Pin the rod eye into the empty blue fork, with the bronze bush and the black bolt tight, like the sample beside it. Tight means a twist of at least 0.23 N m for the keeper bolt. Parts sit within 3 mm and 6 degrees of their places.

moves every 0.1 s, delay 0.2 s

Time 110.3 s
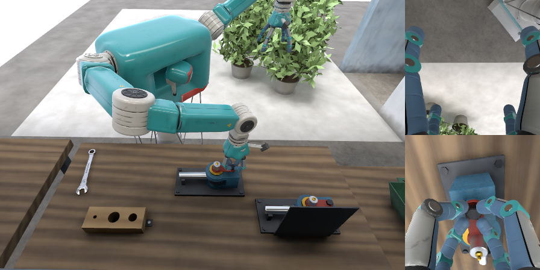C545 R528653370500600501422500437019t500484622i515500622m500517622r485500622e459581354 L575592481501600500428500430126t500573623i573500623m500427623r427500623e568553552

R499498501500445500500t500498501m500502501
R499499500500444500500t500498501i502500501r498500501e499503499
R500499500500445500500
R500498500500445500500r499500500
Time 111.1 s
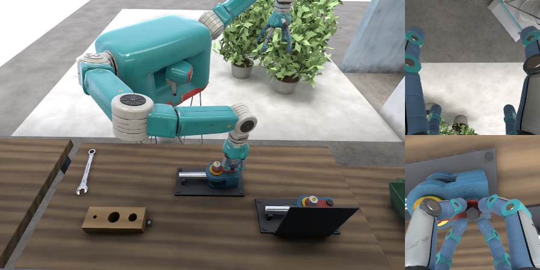C545 R528653370500600500565500424023t500482623i518500623m500518623r482500623e459584353 L575592481501600500428500430126t500573623i573500623m500427623r427500623e568553552

R499499500500444500500
R499498501500445500500
R499499501500445500500e500501499
R500499500500445499500
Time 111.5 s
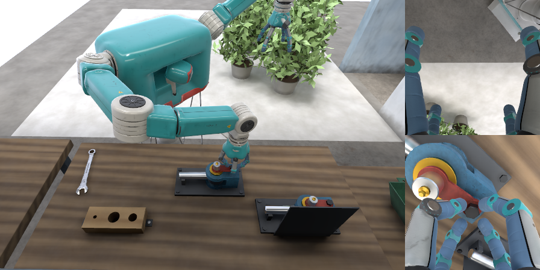C545 R528653370500600500600500498023t500481623i519500623m500518623r481500623e458585353 L575592481501600500428500430126t500573623i573500623m500427623r427500623e568553552

R500498500499444500500
R499498501499444500500
R500498501500444500500e500501500
R499499500500444500500
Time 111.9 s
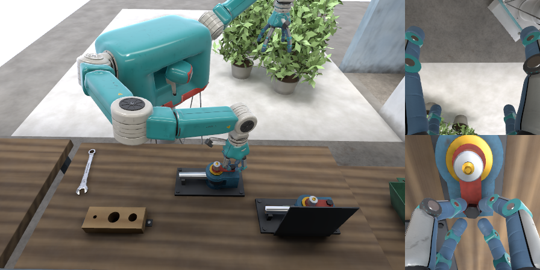C545 R528653370500600500560500580023t500481623i519500623m500518623r481500623e458587353 L575592481501600500428500430126t500573623i573500623m500427623r427500623e568553552

R499499500500445500500
R499499501500445500500
R500499501500444500500e499500500
R500498501500444500500
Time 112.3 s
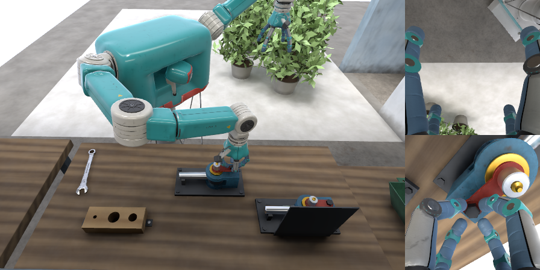C545 R528653370500600500481500598023t500481623i519500623m500518623r481500623e458588352 L575592481501600500428500430126t500573623i573500623m500427623r427500623e568553552

R500498500500444500500
R499499500500445499500
R499499501500447499500e498499499
R499500501499454500500
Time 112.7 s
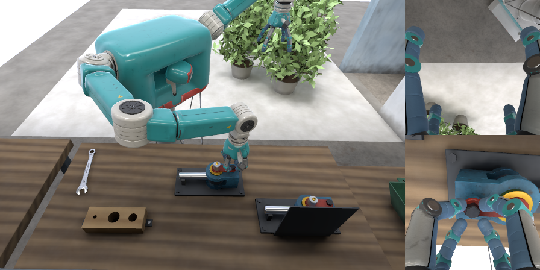C545 R528653370500600501420499560023t500481623i519500623m500518623r481500623e458589352 L575592481501600500428500430126t500573623i573500623m500427623r427500623e568553552

R500501501499464500500
R500502500500481500500
R500500500500494500500
R499499501500499500500
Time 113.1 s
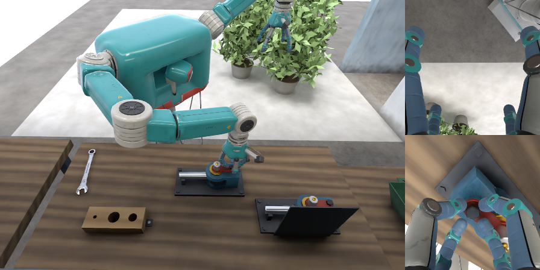C545 R528653370500600500400500496023t500481623i519500623m500518623r481500623e458589352 L575592481501600500428500430126t500573623i573500623m500427623r427500623e568553552

hold
Rt500504500i496500500m500496500r504500500
R499499500500498500500t500505500i495500500m500495500
R499500500500497500500t500505500r505500500
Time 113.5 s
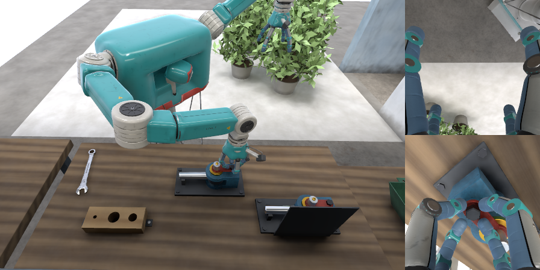C545 R528654370500600500401500490023t500482623i519500623m500518623r481500623e458589352 L575592481501600500428500430126t500573623i573500623m500427623r427500623e568553552

R499499500500502500500t500504500i495500500m500495500r505500500
R499499501500511500500t500503498i496500498m500496498r504500498
R499499501500528500500t500507496i491500495m500490495r509500495
R499499501500544500500t500508495i489500493m500489493r510500493e500498500
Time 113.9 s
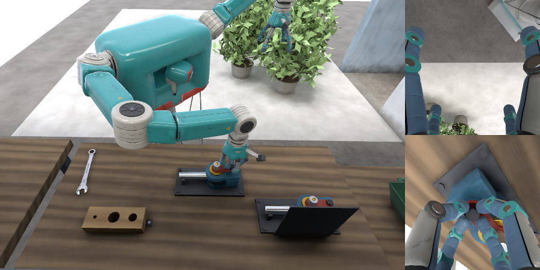C545 R528654370500600500401500489016t500485624i515500623m500515623r485500623e458589352 L575592481501600500428500430126t500573623i573500623m500427623r427500623e568553552

R499499501500551500500m500490494r510500494
R499498501500552500500r509500495
R499498501500552500500i490500495e499497500
R499498501500552500500t500509495i488500494m500489494r511500494
